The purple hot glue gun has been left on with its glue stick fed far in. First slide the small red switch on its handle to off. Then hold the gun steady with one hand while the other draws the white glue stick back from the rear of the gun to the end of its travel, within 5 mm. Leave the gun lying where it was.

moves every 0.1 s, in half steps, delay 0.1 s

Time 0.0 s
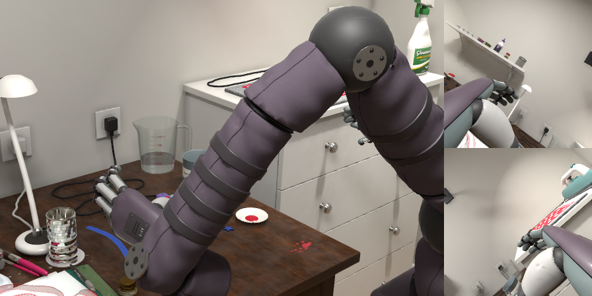C521 R589633636401504490489475596114t515476637i521609641m504609641r487610636l472611618e661552596 L478613493506515599594534489114t515524637i521391641m504391641r487390636l472389618e543540436

R502498499 L502498499
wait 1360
Rm500498500
Ri498500500m500476498r500488501l500497502
Ri496500500m501444479r501451491l498472508
Ri495500500m502436453r502430464l501433494
Ri496500500m502459448r503444438l505427459
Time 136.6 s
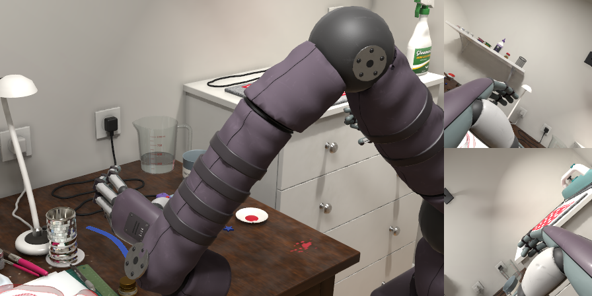C521 R589633636401504490489475596103t515476637i519609641m504577635r488588636l471601623e661552596 L478613493506515599594534489114t515524637i521391641m504391641r487390636l472389618e543540436

Rm502485466r502475454l506460441
Rl504491459
Rm500499495r501500492l502502483
Rr500501493l501501494 Lt503499500i500501500m500501500r500501500l500501501
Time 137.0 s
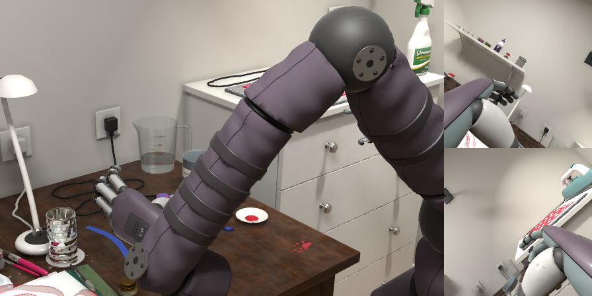C521 R589633636401504490489475596082t515475637i515609641m507536582r491531577l477531569e661552596 L478613493506515599594534489114t515524637i521391641m504391641r487390636l472389618e543540436

Lt499489503i500512502m500515501r500515502l499495497
Lt497487503i501516503r498515502l498504502
Lt497485502i504516502m500515500r495516501l495513506
Lt500486501i504516501m500514500r496516500l494514506
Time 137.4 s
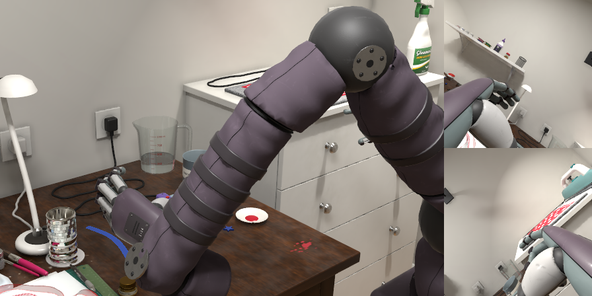C521 R589633636401504490489475596082t515475637i515609641m506535580r491532570l478532563e661552596 L478613493506515599594534489097t514515640i521402643m504403641r487403638l471388617e543540436

Lt501487500i502516500m500513500r499515499l495514505
Lt501490499i499515499m500512500r502515498l496515504
Li498515498m500512499r502514497l496515503
Li498515497r502514497l497515502
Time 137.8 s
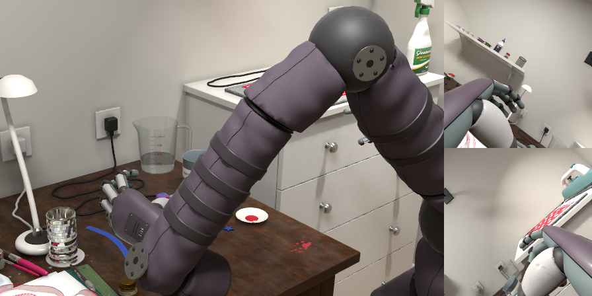C521 R589633636401504490489475596082t515475637i515609641m506535580r491532570l478532563e661552596 L478613493506515599594534489061t514498640i525423643m504420641r484422637l464409626e543540436

Li498515496r502514496l500514501
Li498514496m500501500r502513495l502514500
Li499512496r502513494l504513500
Li499511497r502512494l504513499
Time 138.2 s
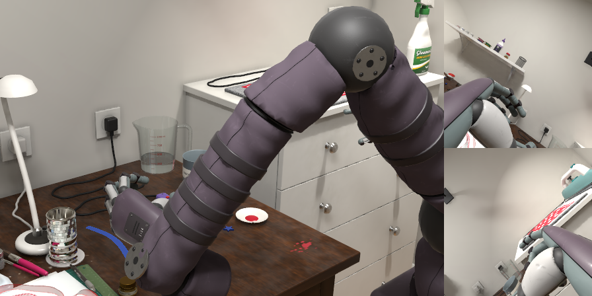C521 R589633636401504490489475596082t515475637i515609641m506535580r491532570l478532563e661552596 L478613493506515599594534489045t515495640i522443639m504428640r487441631l462429628e543540436

Li499510497r502512493l504513498
Li499510496r502511492l504513497
Li499507497r501511492l504512496
Lr501510491l504512496
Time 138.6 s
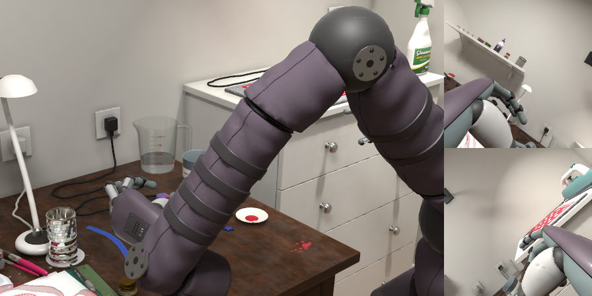C521 R589633636401504490489475596082t515475637i515609641m506535580r491532570l478532563e661552596 L478613493506515599594534489038t515495640i521457634m504428641r490458622l468446626e543540436

Lr502509491l504512495
L504496500r502508491l504511494
Lr501508490l504511494
Lr501507490l503510493
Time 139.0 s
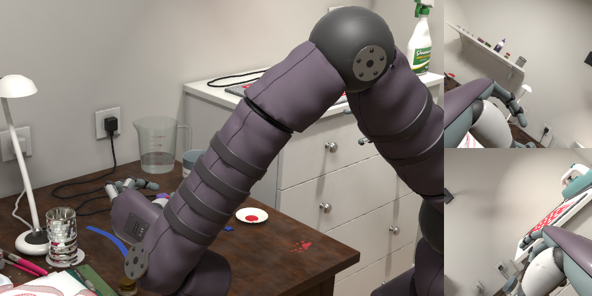C521 R589633636401504490489475596082t515475637i515609641m506535580r491532570l478532563e661552596 L478613493506515599594534489036t515495640i520461632m504428641r491470610l473463619e543540436

L503498498r500507490l502508494
Lr501506489l501504496
Lr501505489l501503496
Lr501503491
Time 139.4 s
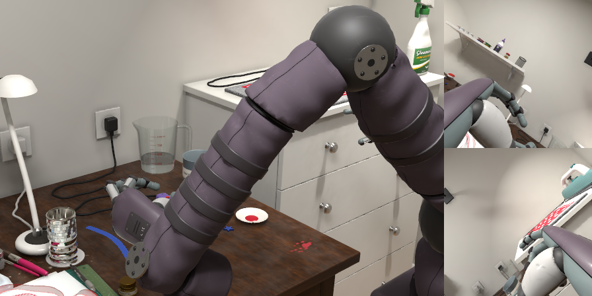C521 R589633636401504490489475596082t515475637i515609641m506535580r491532570l478532563e661552596 L478613492506515599594534489036t515496640i520461632m504428641r492480596l477474611e543540436

R499498498t500506502i500493500 L503498505r500500494l501502496
R483498492504498495500t500511502i500488500 L508498524497502502500r500499495l501502496
R461498482507494489500i500488500 L513498551490506504500r500498496l501501496
R432496470512490478500t500513500i500488500 L518500585483510506500r500498496l500501496
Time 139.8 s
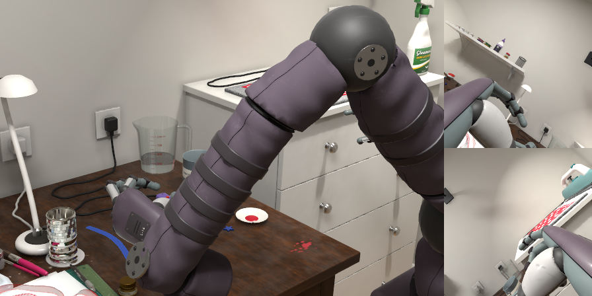C521 R589633635401505490489474596072t515482639i515602641m506535580r491532570l478532563e661552596 L478613493506515599594534489036t515495640i520461632m504428641r493482585l478476606e543540437

R409496460515488472500t500505501i500496500 L523504616478514509500r499498496l500501496
R393496453519484467500t500517502i500485500m500500497r500500498l500500497 L524510633473516510500r499498496l500502496
R385498452521484466500t500505501i500495500m500499500r501500500l500500499 L522518642471518511500r499498496l501502496
R382502454521484466500t501516500i501484499m500500498r500500498l500500498 L519524644471518511500r500498496l501501496
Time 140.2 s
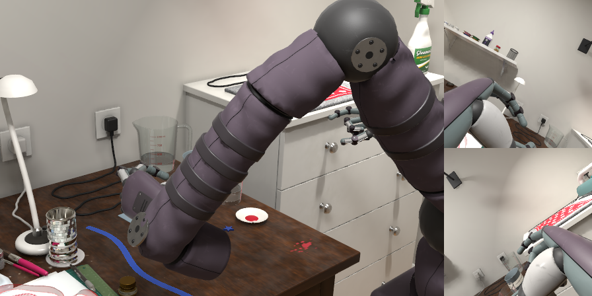C521 R577633630403518485480470593053t515495641i515589641m506535579r491532569l478532562e656548592 L481614508512525596591536480036t515495640i520461632m504428641r492479580l478478600e544538440

R382504454520484464500t500496498i500504500m500500502r500500501l500500502 L516530646471516511500l501501496
R380508455520484464500 L512536644471516511500l500500496
R380510455520484464500e437482459 L509540643471516511500l500500496
R378514456522484463500r500500501 L505546641471516511500l500500496
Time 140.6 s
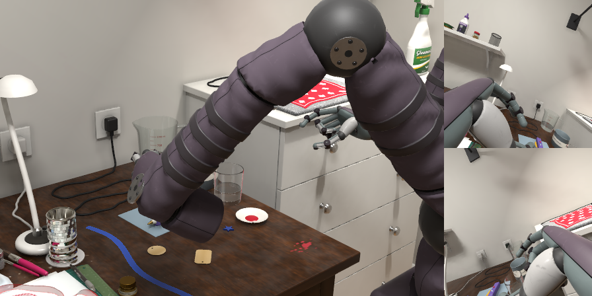C521 R558635623410537479466465587047t515499640i515586641m506535580r491532569l478532563e649544587 L484620530519540590587536466036t515495640i520461632m504428641r492477576l479480595e541538446

R379516457522484463500t500499500 L502550640470516512500l500500496
R379520460523484465500 L500554639470516512500l500500496
R379524465521484466500 L497558639470516512500l500500496
R378528467521484466500 L496562637471516511500l500500496
